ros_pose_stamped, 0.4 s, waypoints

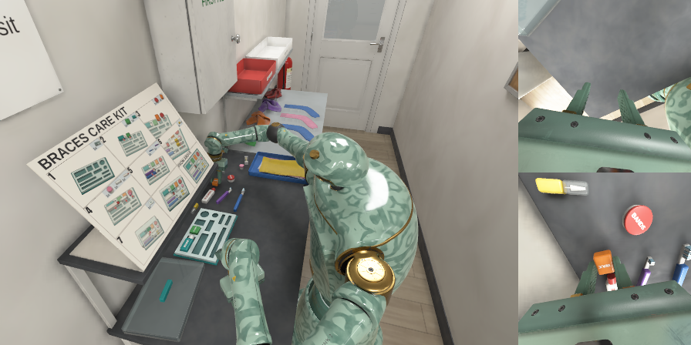R 532 -501 30, 5 13 -99, -95 33 0, 30. L 409 169 124, -2 -2 -100, -88 -47 2, 50. Base. Camera 400 583 887, -6 -80 -60, -100 7 0
right_pose: {position: {x: 0.5318, y: -0.5015, z: 0.0301}, orientation: {x: -0.579, y: 0.813, z: 0.041, w: 0.057}}
right_gripper: {position: 0.0295}
left_pose: {position: {x: 0.4090, y: 0.1694, z: 0.1236}, orientation: {x: 0.857, y: -0.515, z: -0.003, w: 0.011}}
left_gripper: {position: 0.0501}
base: {forward: 0.0000, left: 0.0000, turn_left: 0.000}

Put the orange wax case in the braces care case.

right_pose: {position: {x: 0.5299, y: -0.4796, z: 0.0540}, orientation: {x: -0.516, y: 0.854, z: 0.039, w: 0.058}}
right_gripper: {position: 0.0275}
left_pose: {position: {x: 0.4089, y: 0.1695, z: 0.1237}, orientation: {x: 0.857, y: -0.515, z: -0.003, w: 0.011}}
base: {forward: 0.0000, left: 0.0001, turn_left: 0.000}
